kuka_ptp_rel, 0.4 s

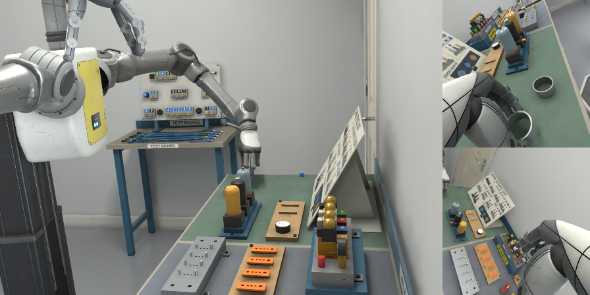R joints 156 134 -97 120 -65 107 -172, 265 -421 522, 0 0 -100, 94 34 0, 104, tips 9 -10 133, 25 112 135, 7 113 135, -11 113 131. L joints 72 71 -114 88 -23 39 84, 542 298 52, -13 -3 -99, -18 98 0, 41, tips 14 -22 134, 25 -79 135, 7 -79 135, -11 -44 67. Torso joints 810. Base. Camera 464 -1282 535, 0 97 -24, 100 -2 -8

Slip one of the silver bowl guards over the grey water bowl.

R: PTP_REL {A1 -0.01, A2 -0.36, A3 -0.02, A4 -0.26, A5 0.06, A6 -0.04, A7 0.08}
L: PTP_REL {A1 12.12, A2 0.59, A3 -5.18, A4 10.34, A5 -1.93, A6 -5.95, A7 13.22}
L: GRIP(25.6)
L: SET_thumb({thumb_x 0.0, thumb_y 0.0, thumb_z -1.0})
L: SET_index({index_x 0.6, index_y 1.0, index_z 0.0})
L: SET_ring({ring_x 0.0, ring_y -1.2, ring_z -3.8})
SET_torso({t1 -2.0})
